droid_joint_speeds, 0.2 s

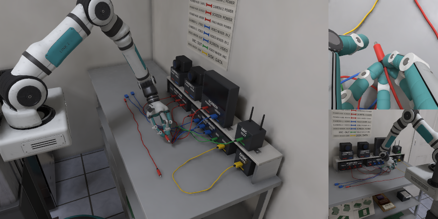R joints -20 48 105 -54 54 -28, 553 4 79, 7 -67 -74, -1 74 -67, 30, tips 0 -44 147, 11 -1 147, 6 10 148, -7 11 149, -7 -1 146. Torso joints 790. Base. Camera 206 -791 755, 34 78 -53, 92 -40 0

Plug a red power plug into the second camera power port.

[-0.24, -0.19, 0.27, -0.38, -0.13, 0.01, 0.91, 0.000, 0.000, 0.000, 0.000, 0.000, 0.000, 0.000, 0.000, 0.000, 0.000, 0.000, 0.000, 0.000, 0.000, 0.000, 0.000, 0.000, 0.000, 0.00]
